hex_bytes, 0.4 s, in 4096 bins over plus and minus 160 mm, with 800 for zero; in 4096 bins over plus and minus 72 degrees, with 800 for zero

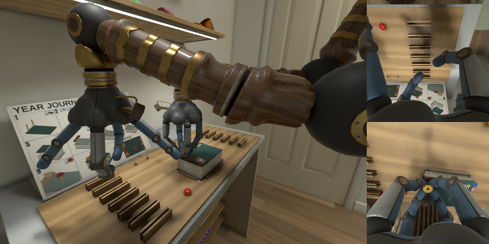R -2 274 546, 1 100 0, 97 -1 24, 20, tips 0 -20 178, 20 -1 178, 0 20 178, -20 -1 178. L -162 212 341, 1 100 -1, 12 -1 -99, 38, tips 0 29 163, 146 0 158, 0 -29 163, -146 0 157. Base. Camera 1168, 0 30 95, 100 1 0

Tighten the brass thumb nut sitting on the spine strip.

7FC7FF7FC8048086CCE1680076B8458CC8118687F38DC86C72C7F38637FE803801800800800CED800800800800800800800800800800800800800800800
